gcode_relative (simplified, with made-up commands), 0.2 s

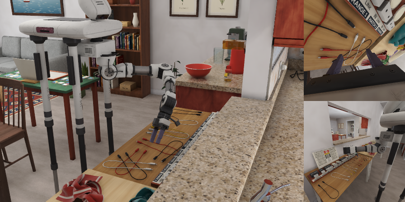R 670 -214 827, -9 -61 -79, 74 -57 35, 70. Base. Camera 1321 -1523 1564, -43 84 -33, 89 45 -1

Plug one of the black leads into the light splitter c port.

G91 G1 X16.7 Y11.7 Z-8.0 A-0.5 B7.0 C7.6 S29.9
